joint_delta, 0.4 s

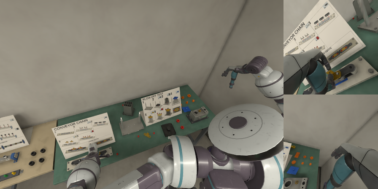R joints 109 57 -52 113 -108 101 -132, 667 -276 1340, 0 0 -100, 100 0 0, 119, tips 21 -14 152, 30 130 154, 6 130 155. L joints 83 132 -112 121 3 -19 89, 187 771 895, 1 18 -98, -86 -50 -10, 5, tips 24 -40 133, 27 -76 135, 9 -54 91. Torso joints 496. Base. Camera -167 371 2012, 68 3 -73, 6 -100 1

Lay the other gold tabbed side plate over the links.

L470513531514517507497500t500500500i500500500m500500501 B500500500
